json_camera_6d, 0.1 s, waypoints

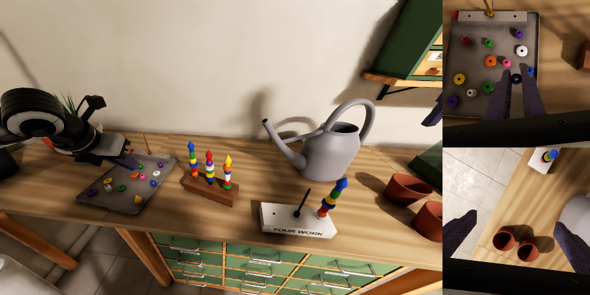R 418 -14 225, 0 82 57, -24 -56 80, 128. L -287 55 468, 3 42 91, 100 3 -5, 16. Base. Head 6 35. Camera 445, 0 -82 -57
{"right": {"position": [0.418, -0.014, 0.225], "rotation": [-0.971, 0.138, -0.194, -0.238, -0.557, 0.796], "gripper": 0.128}, "left": {"position": [-0.287, 0.055, 0.468], "rotation": [0.047, -0.908, 0.417, 0.998, 0.030, -0.046], "gripper": 0.016}, "base": [0.000, 0.000, 0.000], "head": [0.104, 0.611]}

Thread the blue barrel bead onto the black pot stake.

{"right": {"position": [0.419, -0.014, 0.225], "rotation": [-0.969, 0.142, -0.204, -0.248, -0.555, 0.794], "gripper": 0.128}, "left": {"position": [-0.227, 0.017, 0.422], "rotation": [0.160, -0.897, 0.412, 0.983, 0.105, -0.153], "gripper": 0.000}, "base": [0.000, 0.000, 0.000], "head": [0.112, 0.609]}
